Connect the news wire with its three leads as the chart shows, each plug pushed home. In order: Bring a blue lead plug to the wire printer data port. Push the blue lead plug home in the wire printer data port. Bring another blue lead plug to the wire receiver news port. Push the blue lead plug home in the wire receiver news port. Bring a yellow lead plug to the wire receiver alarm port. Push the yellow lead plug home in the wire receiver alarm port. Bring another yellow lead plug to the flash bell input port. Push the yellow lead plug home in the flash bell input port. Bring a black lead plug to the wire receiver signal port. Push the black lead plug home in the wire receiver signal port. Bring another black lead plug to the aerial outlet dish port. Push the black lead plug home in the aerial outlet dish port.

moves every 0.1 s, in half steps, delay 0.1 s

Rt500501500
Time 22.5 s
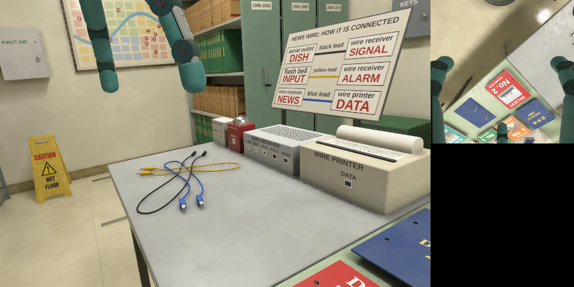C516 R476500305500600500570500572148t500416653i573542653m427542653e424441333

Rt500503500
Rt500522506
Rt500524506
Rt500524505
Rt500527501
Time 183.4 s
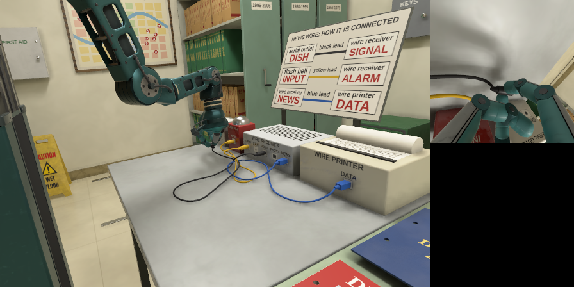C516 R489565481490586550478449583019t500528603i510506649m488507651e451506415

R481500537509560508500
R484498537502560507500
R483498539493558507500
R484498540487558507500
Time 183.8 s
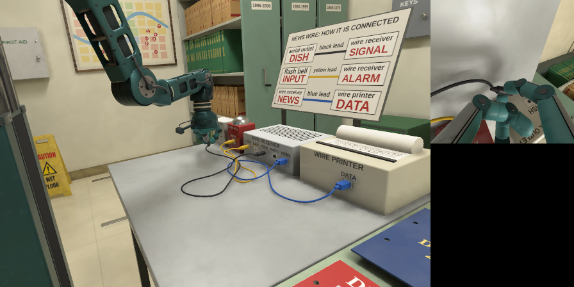C516 R486565489508584554516446582019t500528604i510506649m488507651e449505418

R484498540486558509500
R484498540486558509500
R484498540486558509500
R484498540486558509500
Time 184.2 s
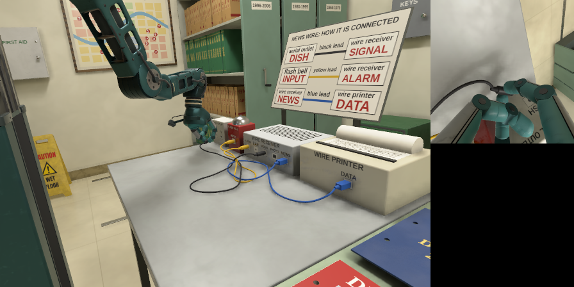C516 R483565496521589541547454575020t500528603i510506649m488507651e451502426

R485496539487558507500
R487496540489556509500
R487498534489550509500
R493498521493532504500
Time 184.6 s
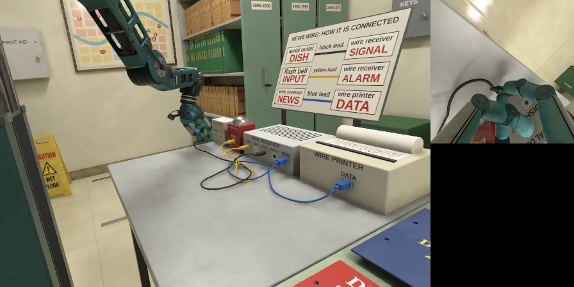C516 R480564505529594520579465550019t500528604i510506649m488507651e454491443

hold
R500500500501502501500
hold
hold
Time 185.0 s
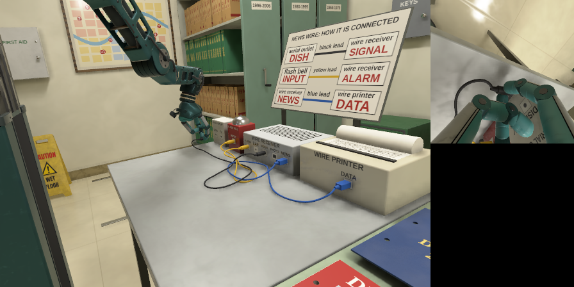C516 R479564506530594515584467543020t500528603i510506649m488507651e454490445

R508494494500502500500
R517490491499504499500
R518488490499504499500
R515490493500504500500
